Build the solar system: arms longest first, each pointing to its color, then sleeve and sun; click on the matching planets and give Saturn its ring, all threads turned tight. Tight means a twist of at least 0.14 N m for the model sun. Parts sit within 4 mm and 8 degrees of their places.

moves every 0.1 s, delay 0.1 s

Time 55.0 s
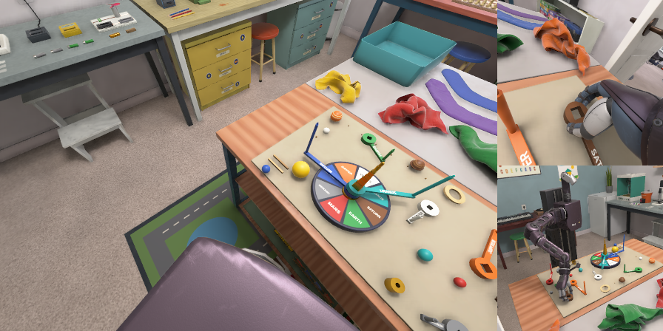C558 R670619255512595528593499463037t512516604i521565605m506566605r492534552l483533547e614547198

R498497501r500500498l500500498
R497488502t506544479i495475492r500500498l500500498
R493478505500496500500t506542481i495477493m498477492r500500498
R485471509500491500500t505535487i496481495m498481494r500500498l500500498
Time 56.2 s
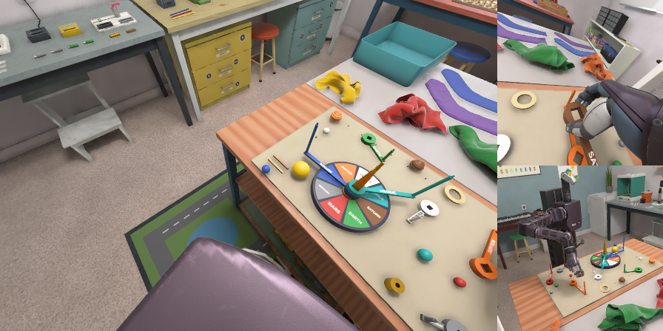C558 R644594271497595530599499513036t513515604i520564605m504564605r491536547l482535543e611541189

R465482520500480500500t503535487i498481495m501482494r500501499
R465482519500480500500t503536487
R465483519500480500500t502534488m500483494
R464483518500480501500
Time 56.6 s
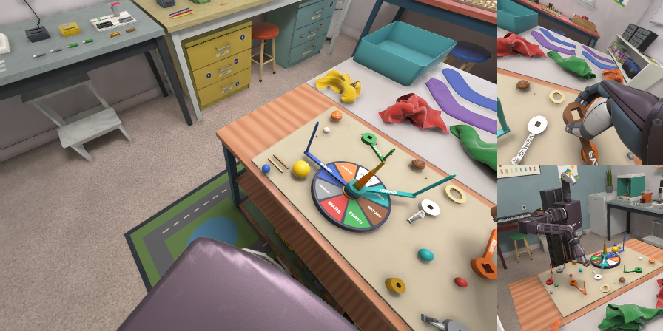C558 R630586279489595528592499540037t513515604i521564605m505564605r491536546l482536542e611538189

R464484518500480501500i497482496
R464485517500481500500
R464485517500481500500
R463485517500480500500e501487511
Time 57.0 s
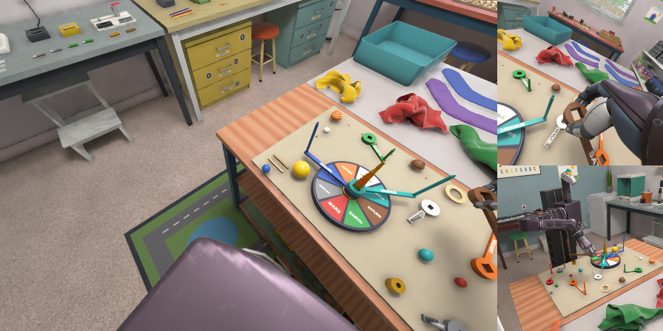C558 R616580285481595523577500563037t513515604i520564605m505564605r491536546l482536542e612536192

R463486518500480501500
R463487517500480501500t503536487i498480495m500482494
R463489517500480500500t503534488i498481495m500483494
R462490517500480500500
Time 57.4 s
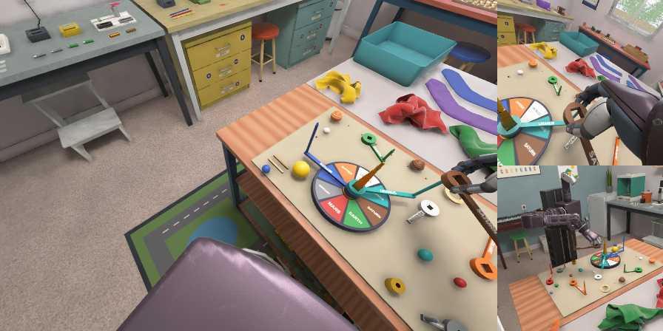C558 R601574292475595517556500583037t513515604i521564605m505564605r491536546l482536542e613531199

R462492517500481500500
R461494517500481501500
R461497516501481501500e499490523
R462501515501481500500t503536487i497481495m500482494
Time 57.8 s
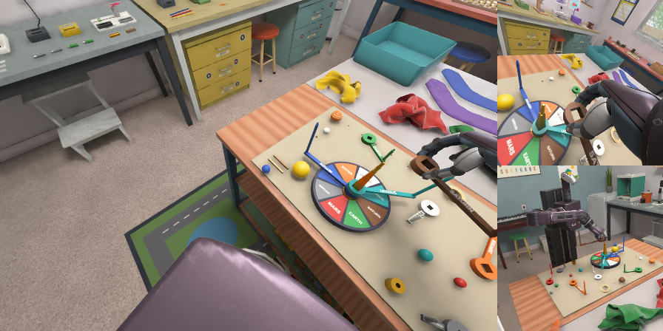C558 R586572299471595510532500595037t513515604i521564605m505564605r491536546l482536542e613528208

R467504513500483500500
R474506510500487500500t503535487
R484505506500493500500t503534488i497482495m500483494
R492503502500497500500
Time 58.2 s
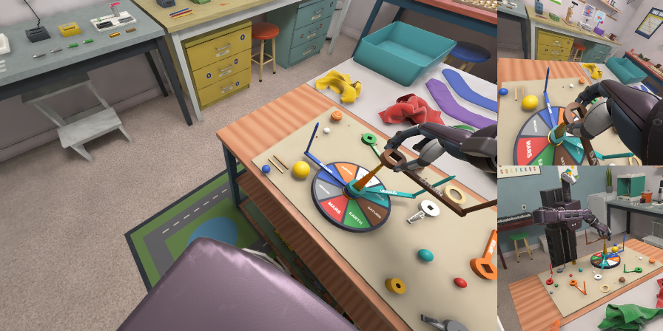C558 R575573302470595505514500599037t513515604i520564605m506564605r491536546l482536542e613527216

hold
R499501500
hold
hold
R499504499501501498500
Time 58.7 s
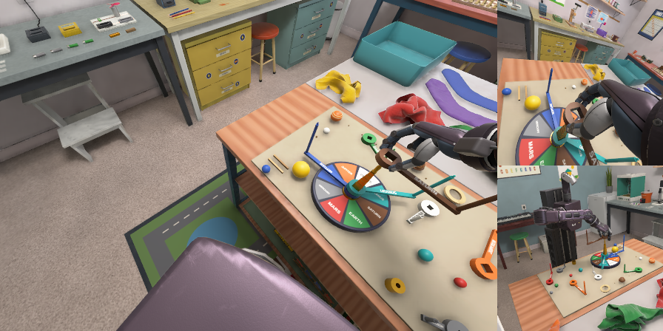C558 R575573303470595504514500599037t513515604i520564605m506564605r491536546l482536542e613527216

R498509499502502496500
R498518499
R498527500
R499535500e503514503
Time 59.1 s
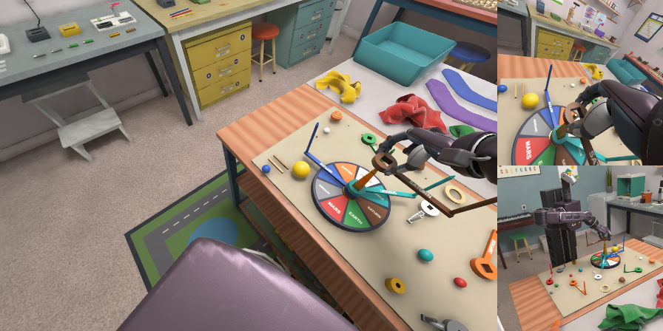C558 R575580302473596507515498599037t513515604i520564605m506564605r491536546l482536542e613530217

R499538500e502514505
R499538500501500500500
R499536500
R499530500
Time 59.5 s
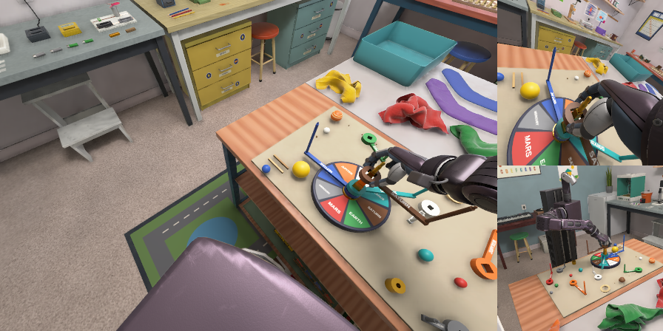C558 R575595302473596507515497599037t513515604i520564605m506564605r491536546l482536542e614537219

R499523500
R499517500500500499500
R498513500
R498511500
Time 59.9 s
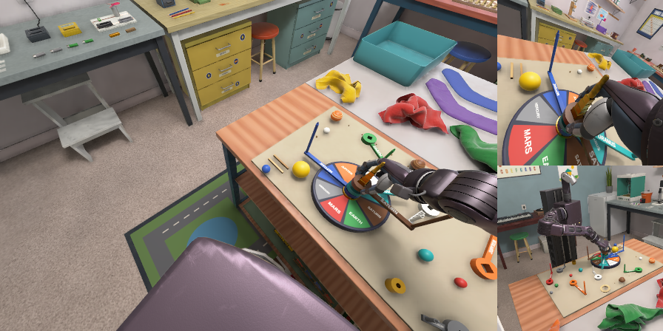C558 R575602302473596507515497599037t513514604i520564605m506564605r491536546l482536542e615542220

R499511500
R499508500
hold
hold
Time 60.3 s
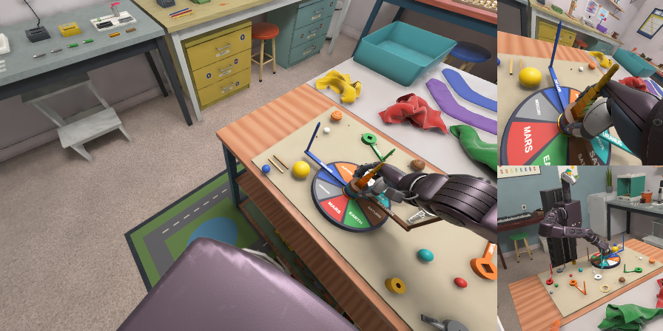C558 R575605302474596507515497599037t513514604i520564605m506564605r491536546l482536542e615544220

Rt502528492i498485497m500486496
Rt500510498i499495499m500495499
Rt500499500i500501500m500501500
Rt500497500i500503500m500503500
Rt500495500i500505500m500505500
Rt500490500i500510500m500509500r500499503l500500502
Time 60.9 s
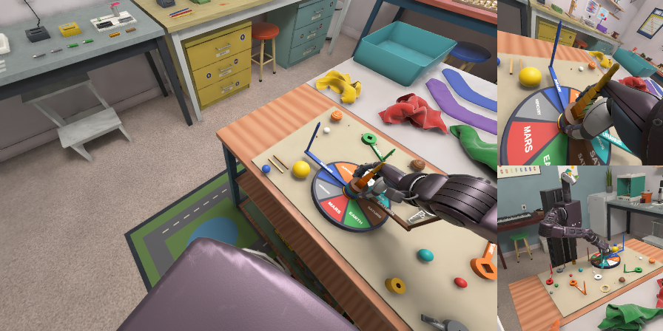C558 R575605302474596507515497599044t513511604i520567605m506568605r491536546l482536542e615544220

Rt500494500i500506500m500507500l500499503
Rt500498500i500501500m500502500r500498506l501498505
R499499500t500499500i500499500m499500500r500499503l501497504
R500491500t500499500r500498503l501499504
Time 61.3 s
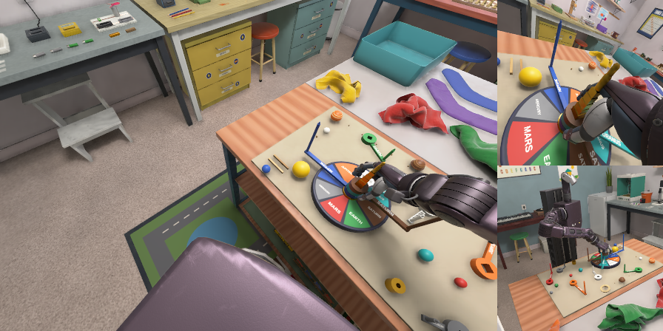C558 R575605302474596507515497599055t513505604i520573605m506573605r492534552l482533547e615544220

R503481499500499500500t500499500i500501500r500499503l500499502e499482496
R513474497500497500500t500501500
R525471494499495500500t500501500l500500501
R537472489499492500500r500500501
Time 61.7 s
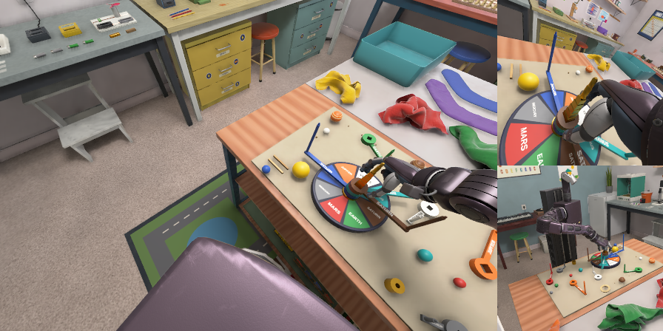C558 R580596301473596506512497599056t513505604i520573605m505573605r492533554l482533549e615537216

R542474484500491501500
R541478477500490501500
R540482471499490501500
R537489465499490500500
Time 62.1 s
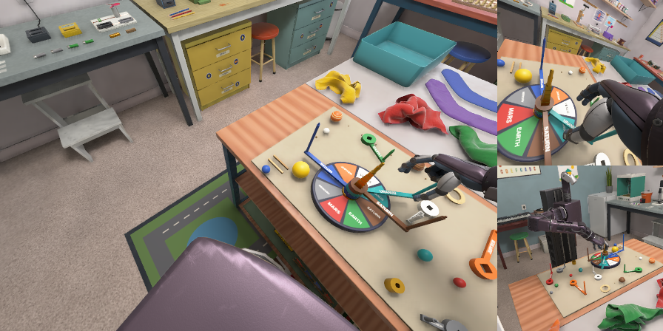C558 R597586292472596502499498600056t513505604i520573605m505573605r492533555l482533550e614536203

R535497462499491500500
R534507461500492500500
R535515462499492500500
R535523466499493500500
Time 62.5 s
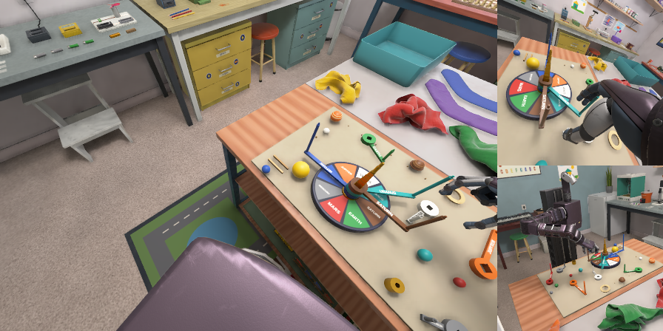C558 R612588277471596498488498599056t513505604i520573605m505573605r492533555l482533550e612541191

R535528469499494500500
R535530472499495500500
R537530473499495500500
R537530475499495500500e503505510
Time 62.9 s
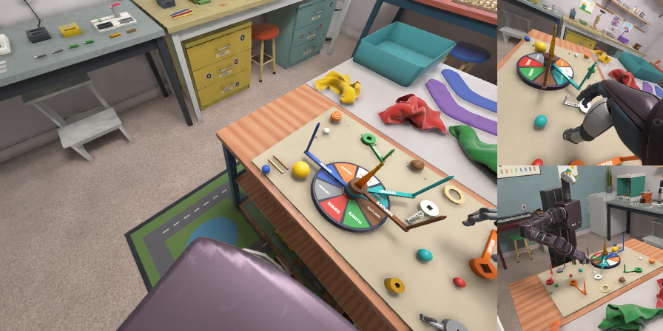C558 R627599265470595495481499598056t513505604i520573605m505573605r492533555l482533550e612546190

R536529477499495500500
R529524482499496499500
R521518486
R511509492500499499500
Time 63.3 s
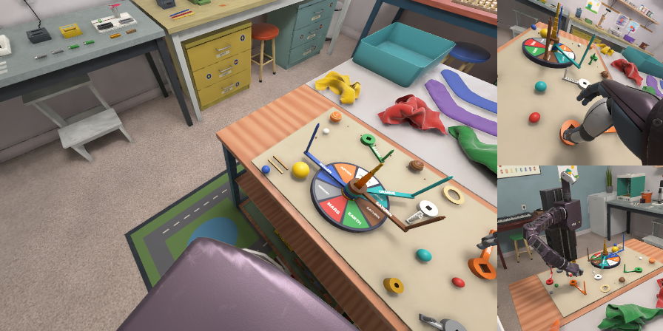C558 R639609257470595493475500597056t513505604i520573605m505573605r492533555l482533550e613550196

R504503497
R500501500
hold
hold
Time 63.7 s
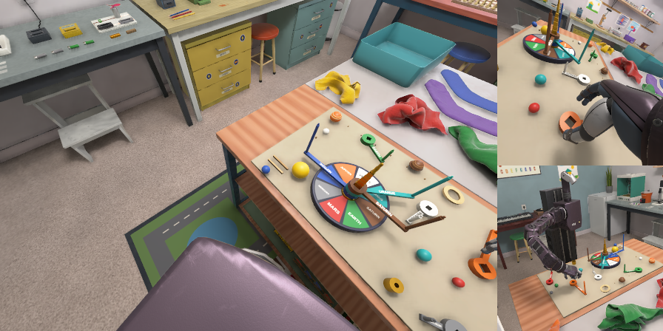C558 R640610256471595493475499597056t513505604i520573605m505573605r492533555l482533550e613550197

R499508500
R499515500499499499500
R499520500
R499520500t500505500i500495500m500495500
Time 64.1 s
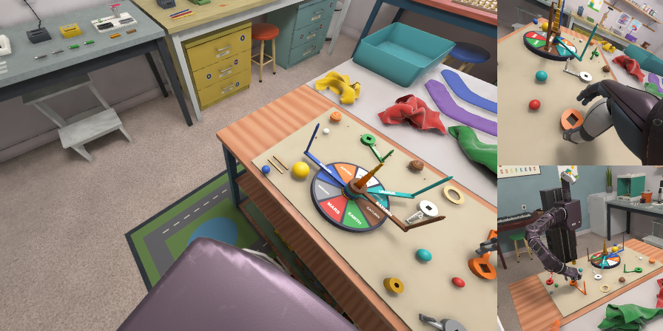C558 R640615256471595492474501597056t513505604i520573605m505573605r492533555l482533550e614552198

R499517500
R499512500t500505500i500495500m500495500
R500507500t500505500i500495500m501495500
Rt500504500i500495500m500495500
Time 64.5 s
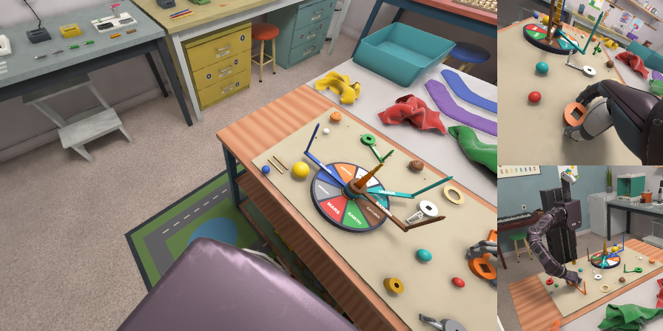C558 R640620256471595492474500597045t513511605i520567605m505568605r492533555l482533550e614554200

Rt500504500i500495500
R499503499t500499500i500500499m500495500
Ri500501500
hold
